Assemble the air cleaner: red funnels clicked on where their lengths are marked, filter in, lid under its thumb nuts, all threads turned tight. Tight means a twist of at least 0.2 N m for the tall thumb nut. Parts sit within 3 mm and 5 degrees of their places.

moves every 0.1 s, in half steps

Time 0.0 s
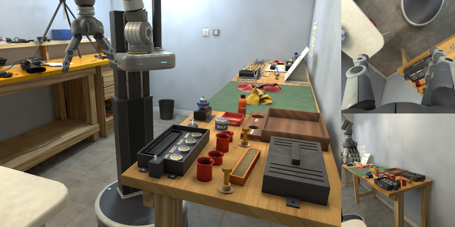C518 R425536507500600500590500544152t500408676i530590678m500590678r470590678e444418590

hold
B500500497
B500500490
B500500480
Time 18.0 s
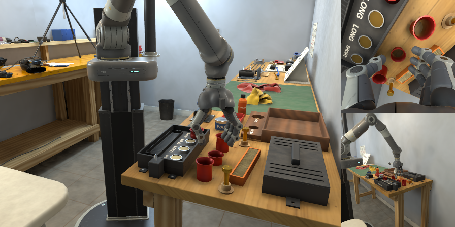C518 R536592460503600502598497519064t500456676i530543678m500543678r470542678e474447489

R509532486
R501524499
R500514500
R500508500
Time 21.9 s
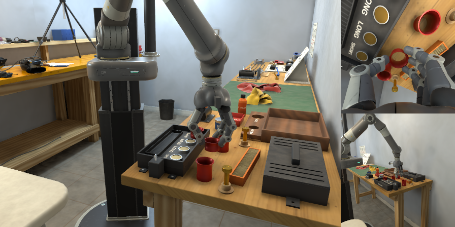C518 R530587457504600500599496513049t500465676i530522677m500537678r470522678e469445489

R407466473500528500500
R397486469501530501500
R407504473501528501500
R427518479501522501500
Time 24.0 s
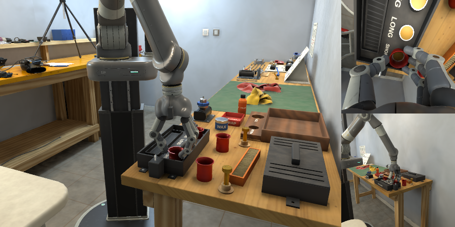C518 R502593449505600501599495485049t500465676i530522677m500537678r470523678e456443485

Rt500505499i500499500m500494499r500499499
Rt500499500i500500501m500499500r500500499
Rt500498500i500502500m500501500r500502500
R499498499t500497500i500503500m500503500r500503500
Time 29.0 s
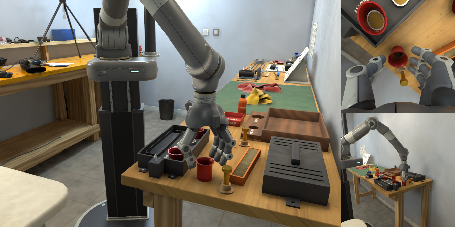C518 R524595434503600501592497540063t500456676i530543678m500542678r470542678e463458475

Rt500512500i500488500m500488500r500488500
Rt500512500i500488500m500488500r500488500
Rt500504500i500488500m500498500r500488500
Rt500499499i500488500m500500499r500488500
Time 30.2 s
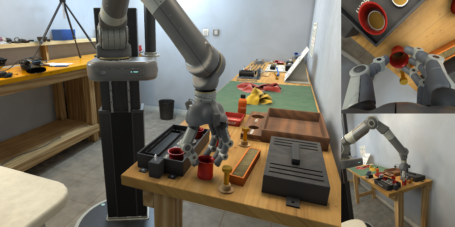C518 R524593434503600501592497540049t500465675i530523677m500538678r470523677e463457476

R491434517500502500500
R484428535500504500500
R474436559500508500500
R465454581501510501500
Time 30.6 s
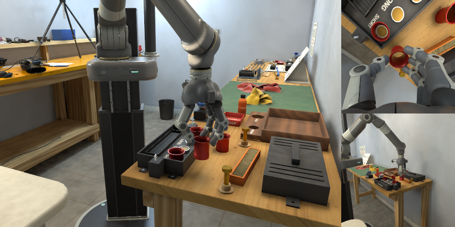C518 R521579442504600501593496537049t500465675i530523678m500538678r470523677e458444485

R458474594501512501500
R458496594500512500500
R465514579501510501500
R477526553503508500500
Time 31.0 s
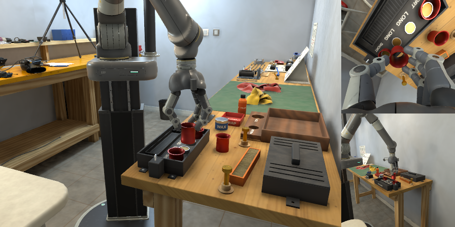C518 R512577462503600500596497528049t500465675i530523678m500538678r470523677e455433496

R488532525
R494526508
R497516503
R499506501
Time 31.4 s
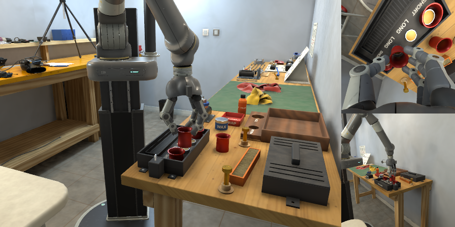C518 R510582465504600501596496527049t500465675i530523678m500538678r470523677e456434495

R500502500
hold
hold
hold
R499506501
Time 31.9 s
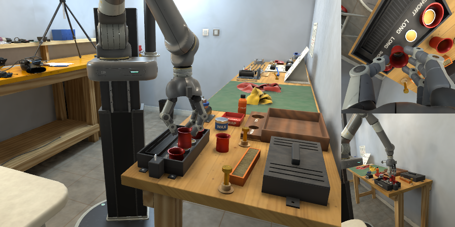C518 R510583465504600501596496527049t500465675i530523678m500538678r470523677e456435495

R497512500
R497516500
R499516499m500490498
R500512500
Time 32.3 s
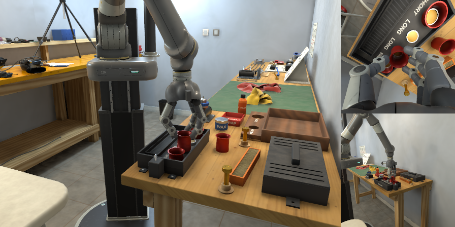C518 R509586465504600501596496527049t500465675i530523678m500538678r470523677e457436493

R500510500
hold
hold
hold
Rt500504499i500499499m500495499r500499499
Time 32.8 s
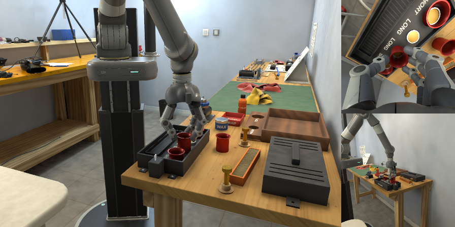C518 R510587465504600501596496527050t500465676i530523677m500538678r470523677e458437492

Rt500501500i500499500m500499500r500499500
Rt500499500i500502500m500502500r500502500
R499498501t500497500i500503500m500503500r500503500
R494488500t500496500i500504500m500504500r500504500
R487476496t500492500i500513500m500507500r500512500
R469472491t500492500i500517500m500507500r500516500
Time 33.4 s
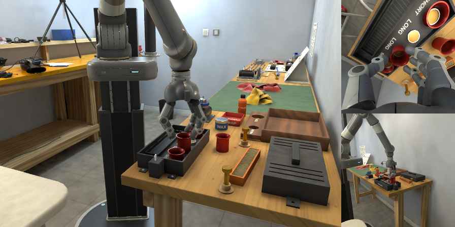C518 R508585465504600501596496527059t500460676i530528678m500542678r470528678e456435494

R454478487t500495500m500503500r500514500
R459496489m500498500
R475512494i500503500
R492520497
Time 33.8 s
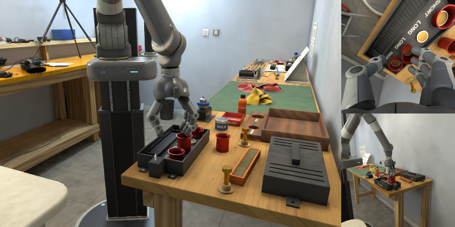C518 R500583463504600501596496527066t500456676i530542678m500545678r470541678e450433494

R499522499
R499520499
R497526500r500502501
R499532499i500502502r500502502
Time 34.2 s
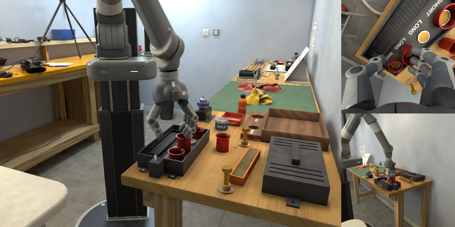C518 R500585462506600501596494527064t500456676i530541676m500543678r470541676e450435493

R497536500
R497536500r500504503
Ri500503504
Ri500504504
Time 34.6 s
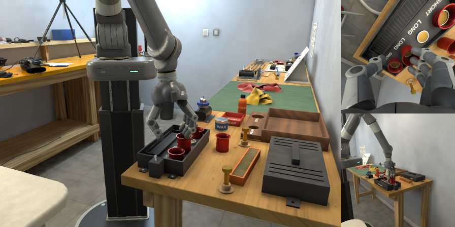C518 R500586462509600502596491528064t500456676i530541676m500543678r470540676e448435492

Ri500504505r500505504
R499532499r500506504
R499520499i500505505r500506504
R501502501r500506504
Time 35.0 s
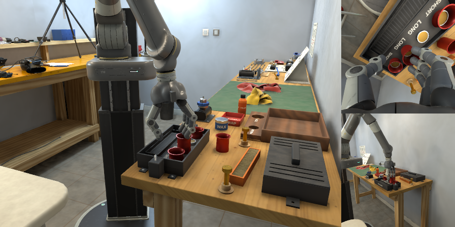C518 R500585462509600502596491527064t500456676i530542678m500543678r470542678e447435492

R515478507
R534456515i500504502r500505501
R562454526i500499498r500499498
R586468539i500497497r500497497
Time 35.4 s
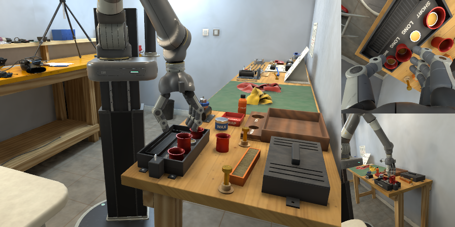C518 R507578465505600501596495527064t500456676i530545681m500543678r470546680e452431498

R604488544r500497498
R611500546i500499499r500498499
R610510550
R605520548
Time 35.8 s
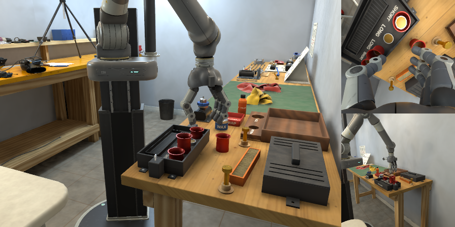C518 R531577476503600501596497527064t500456676i530543678m500543678r470543678e467434499

R591536540
R572548531
R539544518
R514534506
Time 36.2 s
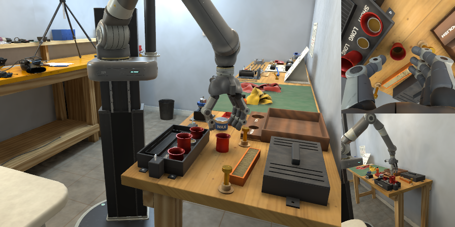C518 R547586483503600501596497527064t500456676i530543678m500543678r470543678e481443498

R501524501
R499516499
R499508499
hold
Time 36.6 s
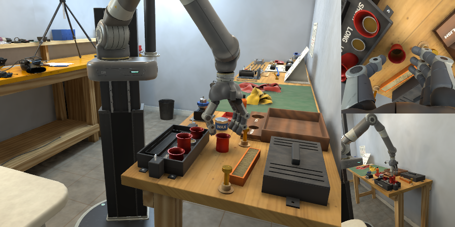C518 R547590483503600501596496527064t500456676i530543678m500543678r470543678e483445497

hold
R500500500
hold
hold
R497508500e500508492
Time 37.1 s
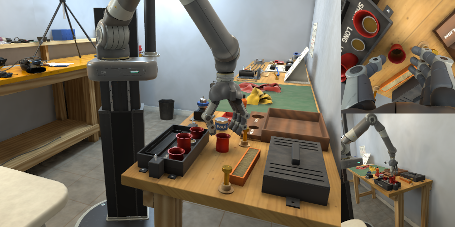C518 R547590483504600501596496527064t500456676i530543678m500543678r470543678e483445497

R497516500
R499524499
R500524500
R499514501
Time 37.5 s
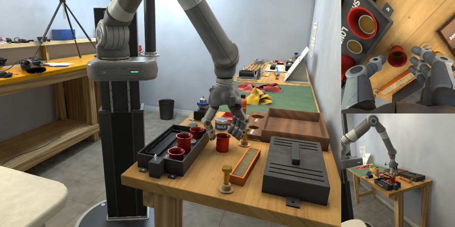C518 R547595483503600501596496527064t500456676i530543678m500543678r470543678e484448495

R499504501
hold
hold
Rt500504500i500496500m500495500r500496500
Rt500512500i500488500m500488500r500488500
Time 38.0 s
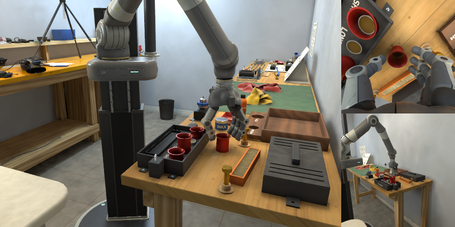C518 R547595483504600501596496527063t500456676i530542678m500542678r470542678e484448495

R500500500i500488500m500487500r500488500
Rt500512500i500488500m500487500r500488500
Rt500499500i500487500m500499499r500488500
Ri500488500r500488500
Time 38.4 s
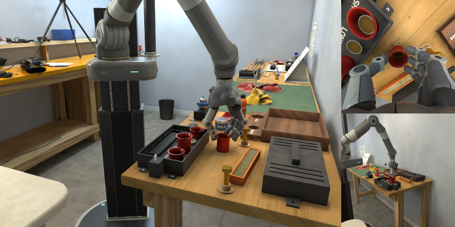C518 R547595483504600501596496527051t500463677i530527678m500537680r470527678e484448495

Ri500487500r500488500
Rt500506499i500501499m500496499r500501499
Rt500510498i500503499m500494499r500503499
Rt500514497i500502498m500493499r500502498
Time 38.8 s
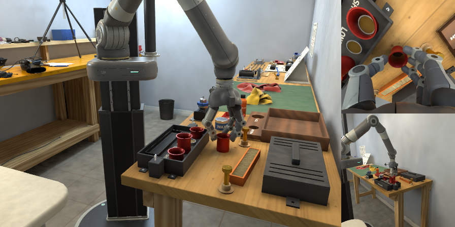C518 R547595483504600501596496527051t500462676i530521678m500537678r470522678e484448495

R500498500i500499499m500492499r500499499
R500486500i500498499m500490498r500498499
R497472500t500509498m500489498r500497499
R490452498500502500500
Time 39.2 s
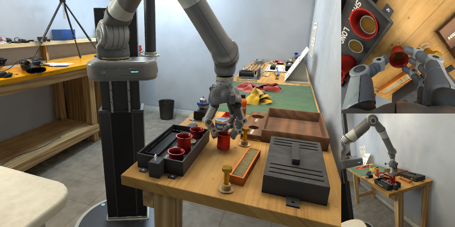C518 R547592483504600501596496527050t500465676i530522677m500538679r470523677e483446495

R479436498500504500500
R459436498500508500500
R438446496501512501500
R418466496501516501500
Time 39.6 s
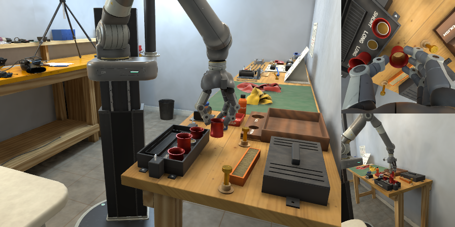C518 R538579483504600500598496521050t500465676i530522677m500538679r470523677e472436501

R405486494501520501500
R412502496501518501500
R431512495500514500500
R459522495499508501500
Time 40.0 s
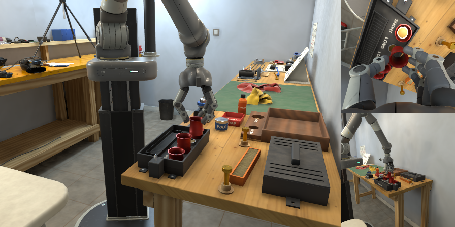C518 R520578481504600500600496508050t500465676i530522677m500538679r470523677e463430504

R483524500500504503500
R494518500
R499510499
hold
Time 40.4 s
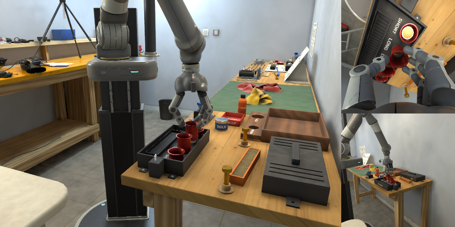C518 R517583481503600500600497506050t500465676i530522677m500538679r470523677e464431502

hold
R501500501
hold
hold
